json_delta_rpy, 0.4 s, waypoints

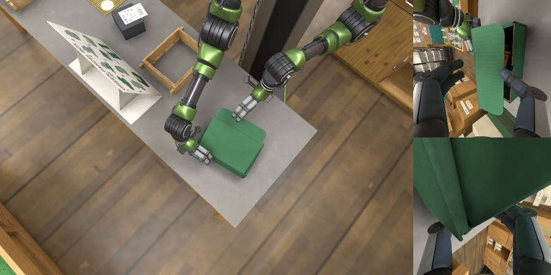R 591 -271 43, 37 68 -64, 23 60 77, 29, tips 0 -24 146, 12 23 147, -12 23 147. L 434 -158 190, 61 -52 -60, -46 38 -80, 65, tips 0 42 145, 12 -40 146, -12 -41 147. Base. Camera 831 -288 1167, -29 1 -96, -12 99 5

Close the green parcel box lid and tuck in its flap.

{"right": {"position": {"x": -0.1, "y": 0.0, "z": -0.1}, "grip": 0.24, "thumb": {"thumb_x": 0.0, "thumb_y": -0.5, "thumb_z": -0.1}, "index": {"index_x": 0.0, "index_y": -0.7, "index_z": 0.2}, "middle": {"middle_x": 0.0, "middle_y": -0.6, "middle_z": 0.2}}, "left": {"position": {"x": 1.2, "y": -0.9, "z": -4.1}, "rotation": {"roll": 0.2, "pitch": 0.2, "yaw": 0.0}, "thumb": {"thumb_x": 0.0, "thumb_y": 0.5, "thumb_z": 0.1}, "index": {"index_x": 0.0, "index_y": -0.4, "index_z": 0.0}}}
